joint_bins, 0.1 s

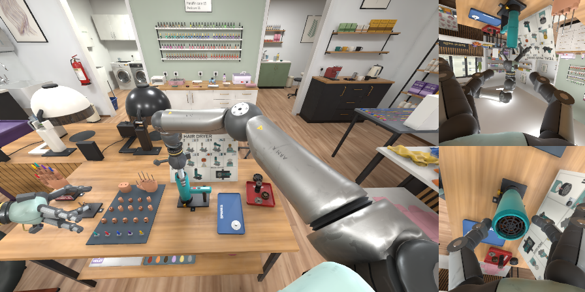R joints 101 3 -115 57 -76 22 146, 645 -59 194, -1 -1 -100, 100 -2 -1, 68, tips 0 -44 145, 23 100 131, 0 42 146, -23 100 132. L joints 61 67 -61 85 -52 50 -50, 585 264 294, 16 -93 -34, 99 17 1, 61, tips 0 40 145, 23 -101 131, 0 -39 147, -23 -101 131. Torso joints 767. Base. Head -24 36. Camera 136 -33 729, 74 -32 -59, -40 -92 0

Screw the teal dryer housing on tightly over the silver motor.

131 126 121 128 133 136 96 140 128 128 128 128 128 128 128 128 128 128 129 127 128 128 128 128 128 128 128 125 128 128 128 128 128 128 128 128 128 128 128 128 128 128 128 128 128 128
